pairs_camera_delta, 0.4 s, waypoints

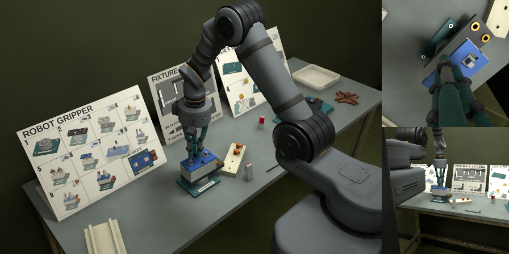R 12 86 1169, 1 80 60, 82 -35 46, 16. Base. Camera 884, -1 -80 -59

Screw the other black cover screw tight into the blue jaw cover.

rotation rx=-0.3 ry=-42.1 rz=-31.8
